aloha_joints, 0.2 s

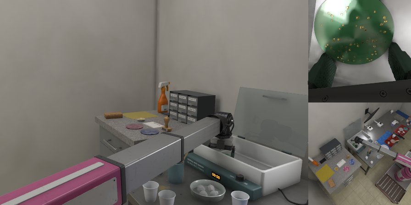R joints 70 93 254 272 0 -93 164, 301 -1002 799, 0 0 -100, -81 -59 0, 90. Camera -512 -153 1247, 85 -50 -17, -51 -86 1
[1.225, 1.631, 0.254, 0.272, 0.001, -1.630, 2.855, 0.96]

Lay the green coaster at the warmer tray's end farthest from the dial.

[1.224, 1.631, 0.254, 0.272, 0.001, -1.633, 2.855, 0.86]
